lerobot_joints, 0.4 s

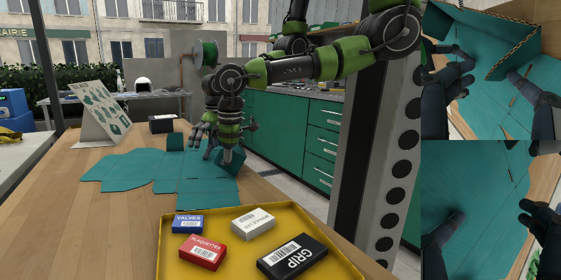R joints -20 2 74 3 -73 -39, 488 -1 50, 36 60 -71, 37 61 70, 76, tips 0 -46 146, 12 47 147, -12 47 147. L joints -6 -5 87 2 -82 -77, 426 90 75, 8 -66 -75, -9 74 -67, 45, tips 0 32 146, 12 -30 147, -12 -31 146. Torso joints 808. Base. Camera 491 754 316, -5 -96 -29, -100 6 -2
{"right_j1.pos": -20.0, "right_j2.pos": 2.3, "right_j3.pos": 73.9, "right_j4.pos": 2.9, "right_j5.pos": -72.9, "right_j6.pos": -39.4, "right_grip.pos": 60, "right_thumb_x.pos": 0.0, "right_thumb_y.pos": -46.0, "right_thumb_z.pos": 145.8, "right_index_x.pos": 11.5, "right_index_y.pos": 47.3, "right_index_z.pos": 146.9, "right_middle_x.pos": -11.5, "right_middle_y.pos": 47.3, "right_middle_z.pos": 146.9, "left_j1.pos": -6.1, "left_j2.pos": -5.3, "left_j3.pos": 87.3, "left_j4.pos": 1.8, "left_j5.pos": -81.6, "left_j6.pos": -77.0, "left_grip.pos": 36, "left_thumb_x.pos": 0.0, "left_thumb_y.pos": 32.0, "left_thumb_z.pos": 146.0, "left_index_x.pos": 11.5, "left_index_y.pos": -30.5, "left_index_z.pos": 147.1, "left_middle_x.pos": -11.5, "left_middle_y.pos": -30.5, "left_middle_z.pos": 146.4, "t1.pos": 807.6, "forward.pos": 0.0, "left.pos": 0.0, "turn_left.pos": 0.0}

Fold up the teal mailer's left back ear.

{"right_j1.pos": -19.7, "right_j2.pos": 2.5, "right_j3.pos": 71.7, "right_j4.pos": 3.6, "right_j5.pos": -70.4, "right_j6.pos": -40.4, "right_grip.pos": 83, "right_thumb_x.pos": 0.0, "right_thumb_y.pos": -74.2, "right_thumb_z.pos": 140.9, "right_index_x.pos": 11.5, "right_index_y.pos": 47.9, "right_index_z.pos": 146.9, "right_middle_x.pos": -11.5, "right_middle_y.pos": 47.9, "right_middle_z.pos": 146.9, "left_j1.pos": 5.6, "left_j2.pos": -1.1, "left_j3.pos": 82.6, "left_j4.pos": 3.4, "left_j5.pos": -80.6, "left_j6.pos": -75.2, "left_grip.pos": 36, "left_thumb_x.pos": 0.0, "left_thumb_y.pos": 31.9, "left_thumb_z.pos": 146.1, "left_index_x.pos": 11.5, "left_index_y.pos": -30.5, "left_index_z.pos": 147.1, "left_middle_x.pos": -11.5, "left_middle_y.pos": -30.7, "left_middle_z.pos": 146.7, "t1.pos": 806.6, "forward.pos": 0.0, "left.pos": 0.0, "turn_left.pos": 0.0}
